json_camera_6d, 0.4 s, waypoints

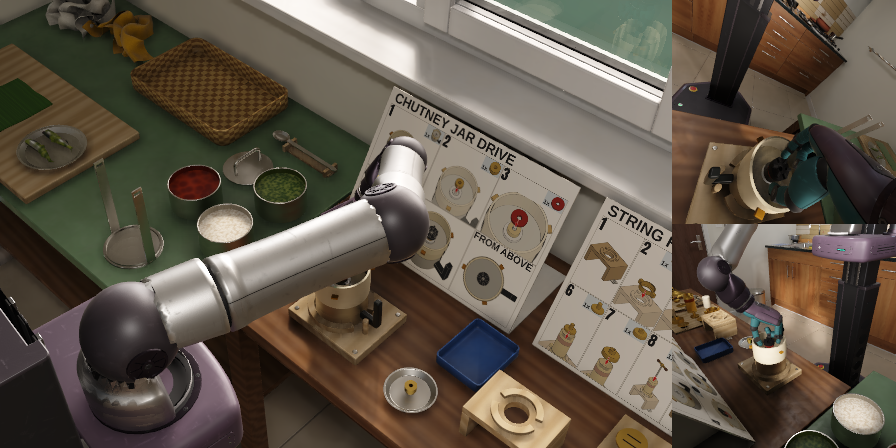R 9 77 1602, 0 71 70, -95 23 -23, 24, tips 15 20 124, 15 74 126, 6 43 74, -10 40 66, -21 39 60. Base. Camera 1313, 0 -71 -71
{"arm": {"position": [0.009, 0.077, 1.602], "rotation": [0.321, 0.666, -0.674, -0.947, 0.225, -0.228], "gripper": 0.024, "thumb": [0.015, 0.020, 0.124], "index": [0.015, 0.074, 0.126], "middle": [0.006, 0.043, 0.074], "ring": [-0.010, 0.040, 0.066], "little": [-0.021, 0.039, 0.060]}, "base": [0.000, 0.000, 0.000]}

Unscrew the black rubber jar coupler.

{"arm": {"position": [0.009, 0.077, 1.602], "rotation": [0.322, 0.666, -0.673, -0.947, 0.227, -0.228], "gripper": 0.017, "thumb": [0.015, 0.024, 0.124], "index": [0.015, 0.068, 0.126], "middle": [0.006, 0.043, 0.074], "ring": [-0.010, 0.040, 0.066], "little": [-0.021, 0.040, 0.060]}, "base": [0.000, 0.000, 0.000]}
